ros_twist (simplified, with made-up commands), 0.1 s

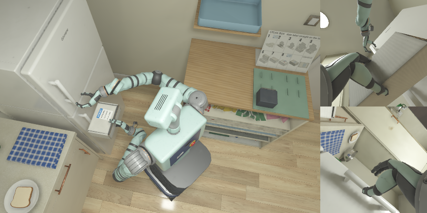R 486 247 1279, 81 58 -9, -58 81 1, 48, tips 13 10 105, 18 70 106, 3 71 105. L 386 184 1004, 81 58 -1, 0 -1 -100, 70, tips 12 5 104, 17 -78 107, 4 -77 106. Base. Camera -192 285 2250, 33 -29 -90, -68 -73 -1

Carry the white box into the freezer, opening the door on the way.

right_twist: {linear: {x: 0.133, y: 0.098, z: -0.009}, angular: {x: 0.00, y: 0.00, z: 0.00}}
right_gripper: {position: 0.049}
right_thumb: {thumb_x: 0.000, thumb_y: 0.000, thumb_z: 0.000}
right_index: {index_x: 0.000, index_y: 0.000, index_z: 0.000}
right_middle: {middle_x: 0.000, middle_y: 0.000, middle_z: 0.000}
left_twist: {linear: {x: 0.000, y: 0.000, z: 0.000}, angular: {x: 0.00, y: 0.00, z: 0.00}}
left_gripper: {position: 0.055}
left_thumb: {thumb_x: 0.000, thumb_y: 0.000, thumb_z: 0.000}
left_index: {index_x: 0.000, index_y: 0.000, index_z: 0.000}
left_middle: {middle_x: 0.000, middle_y: 0.000, middle_z: 0.000}
cmd_vel: {linear: {x: 0.000, y: 0.000}, angular: {z: 0.00}}
